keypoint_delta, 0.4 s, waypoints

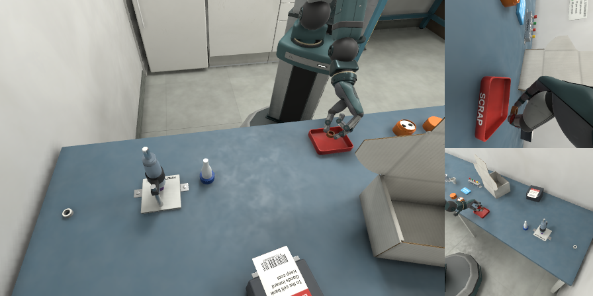R 325 519 478, -53 70 -48, 65 -3 -76, 8, tips 15 30 124, 15 63 125, 7 43 68. Base. Camera 576, 0 78 63, 100 0 0

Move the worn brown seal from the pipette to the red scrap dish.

R512506504505501493495501505t500503499i500497499m500500500 B500500499
